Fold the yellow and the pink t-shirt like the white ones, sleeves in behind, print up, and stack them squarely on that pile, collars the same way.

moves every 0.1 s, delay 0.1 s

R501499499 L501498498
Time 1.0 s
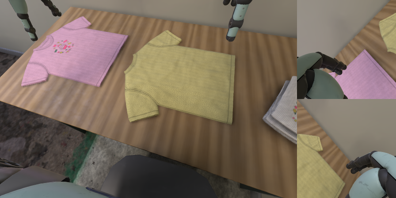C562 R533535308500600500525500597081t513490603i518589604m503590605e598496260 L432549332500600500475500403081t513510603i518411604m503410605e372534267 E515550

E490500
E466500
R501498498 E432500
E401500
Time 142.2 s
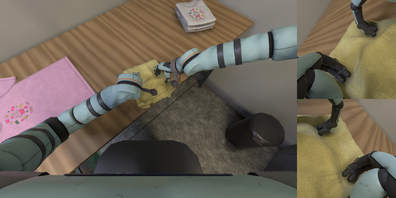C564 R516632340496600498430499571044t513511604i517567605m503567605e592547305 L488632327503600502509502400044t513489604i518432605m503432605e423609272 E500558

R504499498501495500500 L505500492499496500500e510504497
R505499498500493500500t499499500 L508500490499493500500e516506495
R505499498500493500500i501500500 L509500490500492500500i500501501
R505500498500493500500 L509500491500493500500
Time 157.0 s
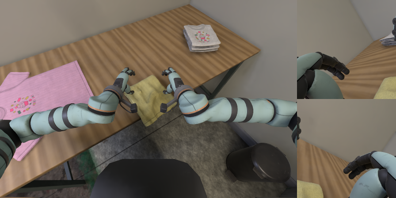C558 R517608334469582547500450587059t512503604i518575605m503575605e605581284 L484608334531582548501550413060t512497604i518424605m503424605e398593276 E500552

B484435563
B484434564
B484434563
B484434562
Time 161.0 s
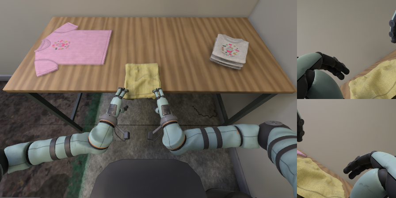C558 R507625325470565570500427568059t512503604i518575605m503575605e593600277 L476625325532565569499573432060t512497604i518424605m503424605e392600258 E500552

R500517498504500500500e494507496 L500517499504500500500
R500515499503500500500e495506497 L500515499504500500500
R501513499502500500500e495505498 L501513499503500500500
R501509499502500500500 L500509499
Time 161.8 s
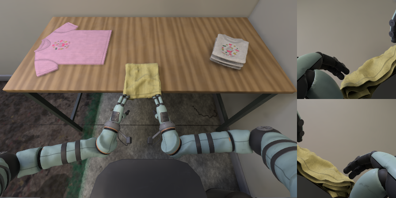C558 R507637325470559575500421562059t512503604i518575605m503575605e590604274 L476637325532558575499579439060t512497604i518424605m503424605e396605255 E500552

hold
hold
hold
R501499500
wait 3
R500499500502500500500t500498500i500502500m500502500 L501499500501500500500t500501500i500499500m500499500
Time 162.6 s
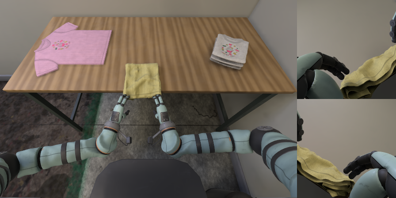C558 R507637325470559575500421562059t512503604i518575605m503575605e590603274 L476637325532559575499579438060t512497604i518424605m503424605e396605255 E500552

R500500500503500500500 L501500500503500500500t500502500m500498500
R501501501504500500500t500497500i500503500m500503500 L500501502504500500500i500498500m500498500
R501501503506500500500 L500502503506500500500
R501502505507501500500t500497500i500503500m500503500 L501502504507500500500t500503500i500497500m500498500
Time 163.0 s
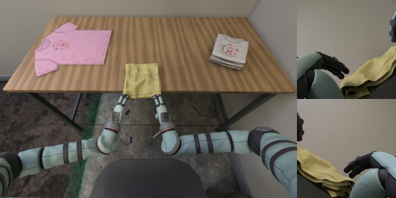C558 R508637326470555578500418558064t512501604i518578605m503578605e590604274 L476637326532555577499582442063t512499604i518423605m503423605e397605255 E500552

R501503505508501500500i500502500 L501503505508500500500t500502500i500499500
R501503506508500500500t500498500i500502500m500502500 L501503506508500500500t500503500i500497500m500497500
R501503506508500500500t501498500i500502500m500502500 L501503506508500500500i500499500m500498500
R501502507508500500500t501498500i500502500m500502500 L501503507508500500500t501503500i500497500m500497500
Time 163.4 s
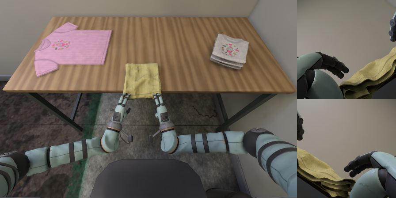C558 R508639329470545584501412548069t512498604i518580605m503580605e587606273 L476639329532545583499588452069t512502604i518420605m503420605e400608256 E500552

R501502507507500500500 L501503507506500500500t501501500
R500501507505500500500t500498500i500502500m500503500 L501501507504500500500t500502500i500497500m500497500
R500500507503500500500 L501499507503500500500e506500508
R501499508 L501499508e505499509
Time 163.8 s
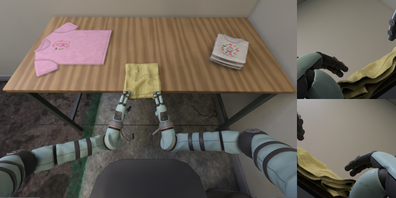C558 R508640332470537588501408539074t513496604i518583605m503583605e584607274 L477640333532538587499592460074t513504604i518417605m503417605e404609258 E500552

R501499509 L500499509
R501499511 L500498511
R500498511e496495508 L500498512
R500498511 L500498512
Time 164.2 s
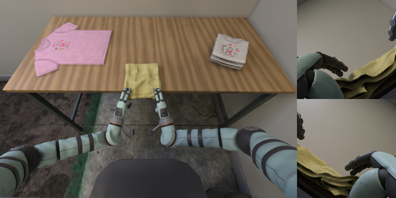C558 R508640336470537588501408539076t513495604i518583605m503584605e582606275 L477640337532537587500592461076t513505604i518416605m503416605e405609261 E500552

R500498512 L500498511
R501498511 L501498510
R501498509 L501499509
R500498506 L500498507
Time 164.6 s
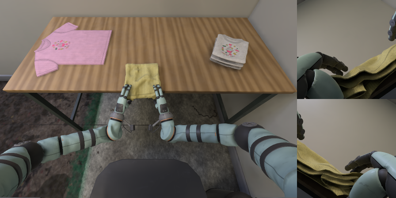C558 R508640342470537588501408539076t513495604i518583605m503584605e581605278 L477640343532537587500592461076t513505604i518416605m503416605e407608264 E500552

R500498504t500502500i500499500m500499500 L500498504t500498500i500501500
Rt500506501i500496501m500498501 L500497501i500502500m500502500
R500497500t500503500i500497500m500497500 Lt500496500i500504500m500503500
R500496499t500504500i500497500 L500496500t500496500m500501500
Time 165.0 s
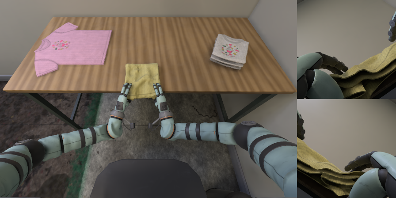C558 R508640344470537588501408539072t513497604i518582605m503583605e580604279 L477640344532537587500592461074t513503604i518418605m503417605e408608265 E500552

R501495499t500509501i499494501m500496500 L500495500t500490501i500506501m500503500
R501494499t500502500i500497500m500496500 L500494499t500497500i500503500m500505500
R500494499t500505500i500496500m500497500 L500494499t500494500i500504500m500503500
R500494499t500498499i500501499m500498500 L500494499t500500499i500501500m500502500
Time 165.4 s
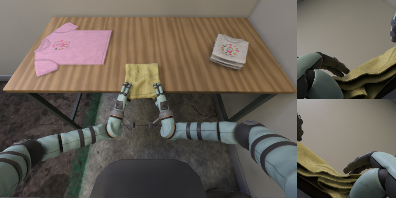C558 R508638344470537588500408539061t513504605i518576606m503578605e581604279 L477638345532538587500592461061t513496605i518424605m503422605e407607265 E500552

R500494500t500502499i500497499m500495500 L500494499t500498500i500504500m500505500
R500494500t500501500i500499500m500499500 L501494499
R500493499t500509500i500494500m500497500 L501494499t500496500i500504500m500505500
R500494499t500503500i500497500m500498500 L500494499t500497500i500501500m500501500
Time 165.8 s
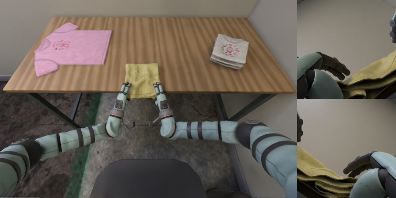C558 R508636344470537588500408539056t513506604i518574605m503575605e582603280 L477636345532538587500592461055t513494604i518427605m503426605e406607265 E500552

R501495499t500504500i500495500m500495500 L500495499t500491500i500505500m500502500
R501496499m500495500 L500496499t500498500i500502500m500502500
R500497500i500497500m500495500 Lt500497500i500502500
Rt500504500i500497500m500499500 Lt501488498i500508499m500505499
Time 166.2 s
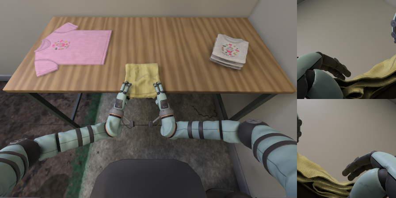C558 R508635344470537588501408539046t513510605i518569605m503570605e583603280 L477635344532538587500592460046t513489604i518431605m504429605e405606265 E500552

Rt500501500i500499500m500498500 Lt500501500i500501500m500501500
Lt500503500m500502500
hold
Li500499500
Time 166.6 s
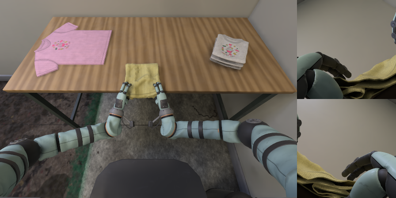C558 R508635344470537588501408539043t513512605i518567605m503568605e583602280 L477635344532538587500592461043t513487604i518433605m504431605e405606265 E500552

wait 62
R500499498
Rt500506500i500496500m500498500 Lt500494500i500504500m500501500
R500499498t500502500i500498500 L500499498t500498500i500502500m500502500
R500500498t500504500i500495500m500495500 Lt500495500i500505500m500505500
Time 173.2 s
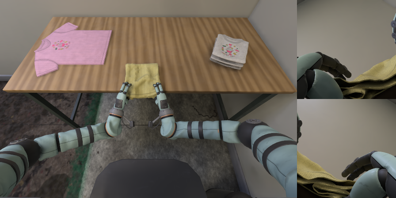C558 R508635344470537588501408539039t513514605i518565605m503567605e583603280 L477635344532538587500592461041t513486604i518434605m504432605e405606265 E500552

Rt500504500i500495500m500495500 L500500498501500500500t500496500i500505500
Ri500495500m500495500 Li500505500m500504500
R501500498t500504500i500496500m500495500 Lt500497500i500505500m500504500
Rt500504500i500495500m500495500 L500499498t500497500i500505500m500504500
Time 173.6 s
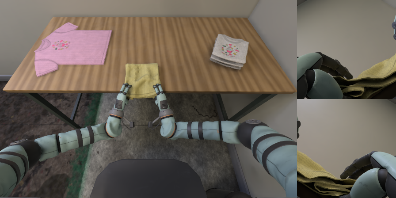C558 R508635344470537588501408539030t513518605i518560605m503561605e583603280 L477635344532537587500592461032t513482604i518439605m504437605e405607265 E500552

Rt500504500m500495500 L500500498t500497500i500505500m500504500
R500500498t499504500i500495500m500495500 L500500498t500497500i500505500m500504500
Rt499505500i500496500m500496500 Lt499496500i500504500m500504500
R500500498t500505500i500495500m500495500 L500499498i500505500m500504500
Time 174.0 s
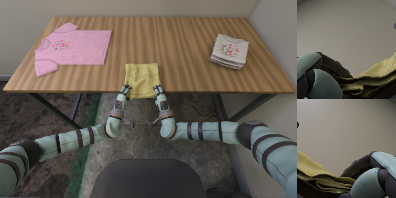C558 R508636343470537588501408539020t513522605i518555605m503555605e582603279 L477636344532537587500592461023t513479604i518446605m504442605e405607264 E500552

Rt500505500m500496500 L500499498t500496500m500504500
R501499498t501507498i500495499m500497499 L500500498t500496500i500505500m500504500
R501500498t502518494i499488496m500494498 Lt500496500m500504500
Rt503526489i499483493m500491496 L501499498t500496500m500504500
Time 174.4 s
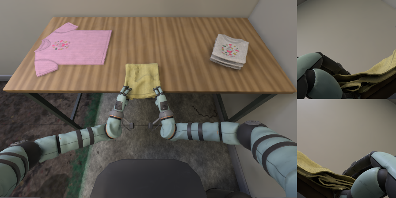C558 R508636343470537588501408539008t513529604i518549605m503551605e582603279 L477636343532537587500592461014t513475604i518450606m504447605e406607264 E500552

Lt500496500m500504500
Rt503521490m501492497 Lt500496500
R500499499t503521490i500483493 Lt501490497i499509497m500503499
Rt503522489i500482492m501491496 Lt502480492i499516494m500507497
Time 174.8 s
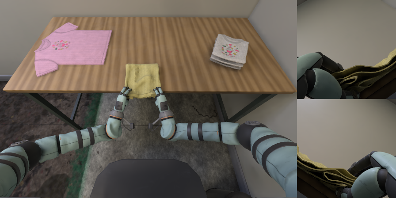C558 R508637343470537588501408539004t513533603i517549605m504549605e582604279 L477637343532537587500592461008t513471605i518452606m504450605e406607264 E500552

Rt503523489 Lt503474487i498521490m500510495
Rm500490496
Ri501481492 Li497520491
Rt504524488
Lt502475488i497521490
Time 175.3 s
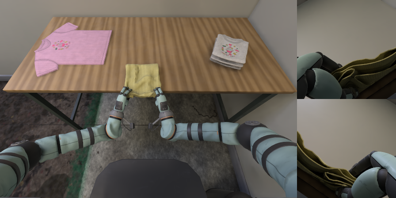C558 R508637343470537588500408539003t512532603i515548605m504548605e582604279 L477636343532537587500592461003t514468604i518453606m503452605e406607264 E500552

Lm501509496
hold
Rt504525488 Lm501510496
hold
Ri501481491 Li498521490
R500498500m500490496e500496505 L500498500t503474487
R500496500499499500500e501495505 L500497501499500500500i498522490
R500494501498499500500m500490495e503496503 L500494501498500500500
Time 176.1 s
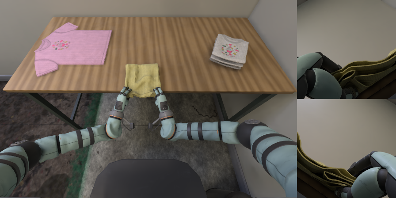C558 R508636343470537588500408539003t513532604i518548605m504548605e582603280 L477636343532537587500592461003t513469604i517454606m504453605e406607264 E500552

R500491502498500500500e504495504 L500491502498500500500
R500489503497500500500 L500490503497500500500t503473487
R500487504496500500500 L500487504496500500500e494492507
R500486504496500500500 L500485504496500500500
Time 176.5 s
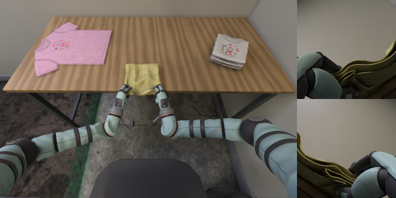C558 R508633344470541586500410543003t513532604i518548605m503547605e584601281 L477633344532541586500590457003t513469604i517455606m504453605e404606265 E500552

R500485504496500500500 L501485504496500500500
R501484504496500500500 L500484504495500500500m500509495
R500483505496500500500 L500483504495500500500
R500482505495500500500 L501483505495500500500
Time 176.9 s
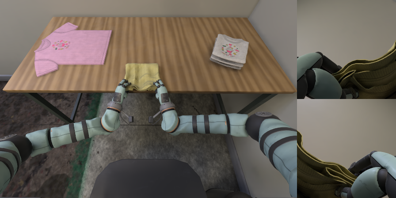C558 R508627346470547583500413549003t513532604i518548605m503547605e587597283 L477627346532547583500587451003t513469604i517455606m503453605e401602267 E500552

R501483505494500500500 L500483505495500500500
R500483504495500500500e505488508 L500483504495500500500
R500483504495500501500i498481491e504487509 L500483504495500501500
R500484504494500501500 L500483504494500501500
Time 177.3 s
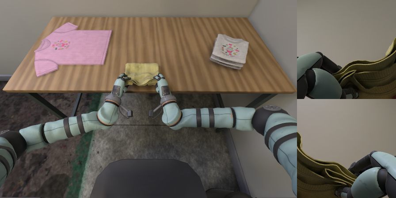C558 R508621348470553580500417555003t513532604i518548605m503547605e590592286 L477621348532552579500583445003t513469604i517455606m502453605e398599269 E500552

R500483504494500500500 L500483504493500500500e495488510
R500482505493500500500 L500482505493500500500e496486512
R500481505492500500500 L500481505492500500500e496486512
R501481505491500500500 L500480505491500500500e496485512
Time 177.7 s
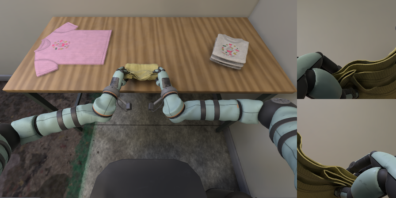C559 R508614351470561573501424565003t514532604i520547605m503547605e592587289 L477613351532561572499576436003t513469604i517455606m502454605e396594273 E500552

R500480505491500500500 L500480505491500500500e497483513
R500479505491500500500t503527487 L500479505491500501500
R500480505491500500500 L500480505490500501500
R501479505490500500500 L500480505490500500500
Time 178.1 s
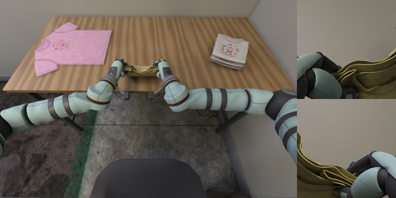C559 R508607353470570565501432574003t514531604i520547605m503547605e594580292 L477607353531570564499568427003t513470604i517455606m503454605e394586278 E500552

R501479504490500500500 L500479504490500500500
R500480503491500500500e501479509 L501479503490500500500
R500480503491500500500 L501480503491500500500i498521490
R501480502491500500500 L500481502491500500500
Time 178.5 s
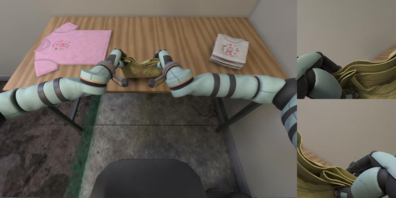C559 R508598355469580552501445584003t514531604i520546605m503547605e595572296 L477598355531580552499555416003t513470604i517455606m503454604e393578284 E500552

R501481500492500500500 L501481500492500500500e501479511
R502481499493500500500 L502482499492499500500e502480511
R504481498493499499500 L504482497492499500500t503471486
R506480496492499499500m501491496 L507481494493499500500
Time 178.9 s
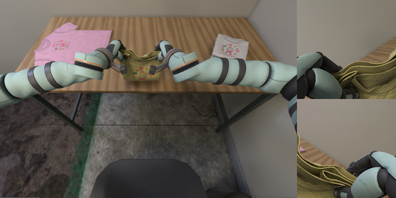C559 R509591355470585542500456590003t514531604i520546605m503547605e595564298 L477590355531586541500544410003t513470604i518456606m503454604e394570288 E500552

R508480493492499500500 L509480492493499500500
R510480492492499500500 L510480491492499500500
R512480491492498500500e511477496 L511480490492499500500
R513480490493498500500e512477495 L512480488492498500500
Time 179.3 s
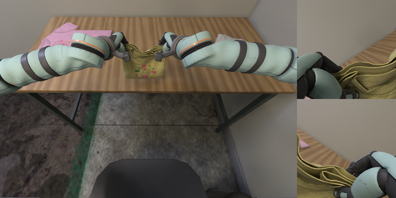C559 R512584352469590532499466594003t514531604i520546605m503547605e598556298 L481584352531589533501535406003t513470604i518456606m503454604e397563293 E500552

R513481490493499500500e512480494 L513481488493498500500
R512483490493499500500e512483493 L513483488494499500500
R511483491494498500500 L512484489494499500500m501509496
R510486492495498500500 L510486490495499500500
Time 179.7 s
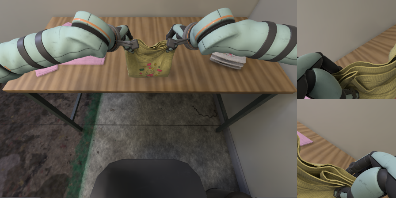C559 R518575348468593521497477597003t514531604i520546605m503546605e604546295 L486575347530592523503523403003t513470604i518457606m503454604e401557298 E500552

R508489492496499500500 L508489491496499500500
R506492494 L506492493497499500500
R504494497498500499500 L504494496498500500500
R502496498 L502496498499500500500
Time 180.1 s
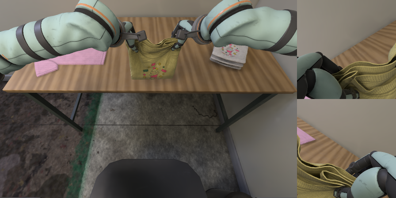C559 R521572345468594516495482598003t513530604i520546605m503546605e607542293 L490572344530594519505518402003t513471605i518457606m502455604e405552301 E500552

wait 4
R499498498 L499499498
hold
hold
R499499499
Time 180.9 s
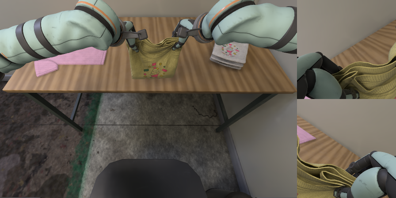C559 R521571345469594515495483598003t513530604i520546605m503546605e608541292 L490571343530594518505517402003t513471605i518457606m502455604e406552301 E500552

hold
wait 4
Re499520502
Re495540504
R500499499e490548504
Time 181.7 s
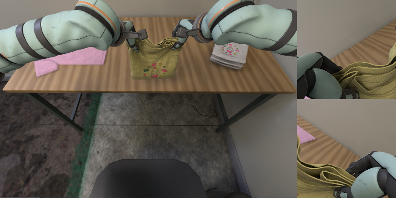C559 R521571345469594515495483598003t513530604i520546605m503546605e607544293 L490571343530594518505517402003t513471605i518457606m502455604e406552301 E500552

Re486549503
Re480550502
Re475551501
R499498499501500500500e469550499
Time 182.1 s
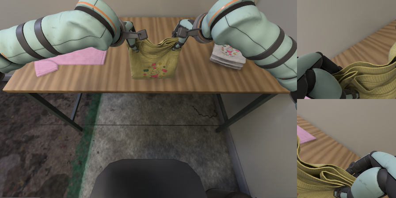C559 R521571345469594514495483598003t513530604i520546605m503546605e601565294 L490571343530594518505517402003t513471605i518457606m502455604e406552301 E500552

R500499499e469542498
Re481523498
hold
hold
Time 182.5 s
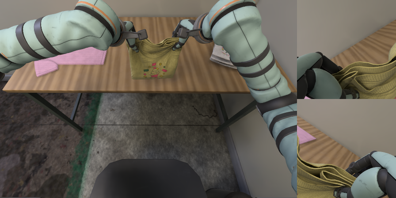C559 R521571345468594515495483598003t513530604i520546605m503546605e590582293 L490571343530594518505517402003t513471605i518457606m502455604e406552301 E500552

hold
hold
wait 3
B506500495
B517499486
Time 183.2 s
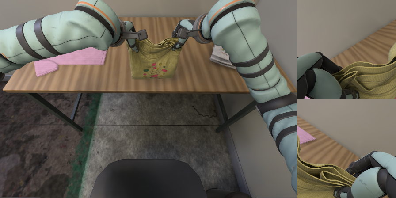C558 R521571345469594515495482598003t513530604i520546605m503546605e590582294 L490571343530594518505517402002t513471605i518457606m502455604e406552301 E500552

B529498475
B540497466
B549496459
B554496455
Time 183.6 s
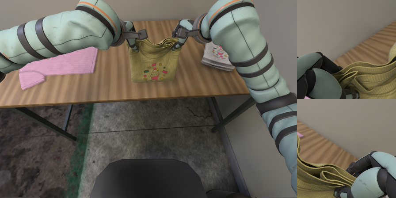C558 R521571346469594515495482598003t513530604i520546605m503546605e589582294 L490571344530594518505518402002t513471605i518457606m502455604e405552298 E500552

B555496454
B553496455
B548496459
B541497465
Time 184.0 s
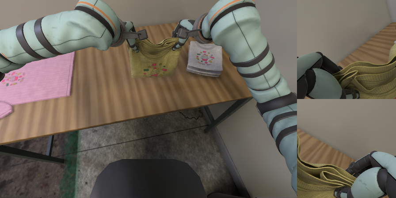C559 R521572345469594515495483598003t513530604i520546605m503546605e590581292 L490572343530594518505517402002t513471605i518457606m502455604e406552300 E500552

B531498474
R500497496500500500500 B519499484
hold
hold
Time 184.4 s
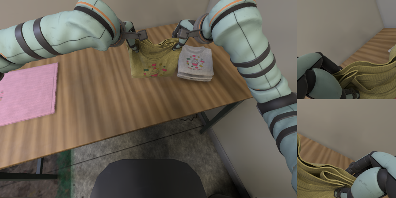C559 R521572344468594514495483598003t513531604i520546605m503546605e590581291 L490572342530594518505517402002t513471605i518457606m502455604e405551298 E500552

hold
hold
hold
Lt503470486
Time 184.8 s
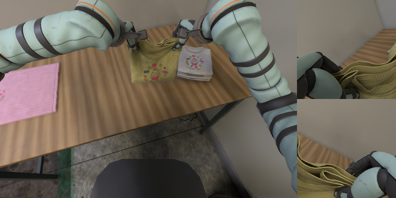C558 R521571345469594515495483598003t513531604i520546605m503546605e590581295 L490571344530594518505518402002t513471605i518457606m502455604e406552302 E500552

hold
hold
Li497520490
hold
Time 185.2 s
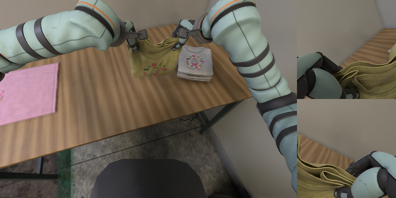C559 R521571345468594515495483598003t513531604i520546605m503546605e590581293 L490571343530594518505517402002t513471605i518457606m502455604e406552301 E500552

hold
hold
hold
hold
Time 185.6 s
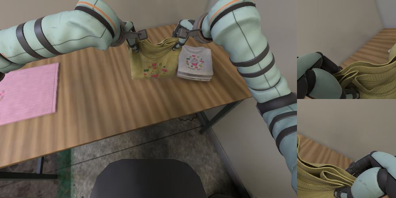C559 R521571345469594515495483598003t513531604i520546605m503546605e590581294 L490571343530594518505517402002t513471605i518457606m502455604e406552301 E500552

hold
hold
hold
hold
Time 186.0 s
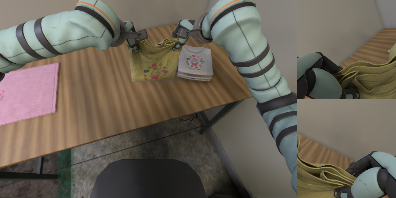C558 R521571345469594515495483598003t513531604i520546605m503546605e590581294 L490571343530594518505517402002t513471605i518457606m502455604e406552301 E500552

hold
hold
hold
hold
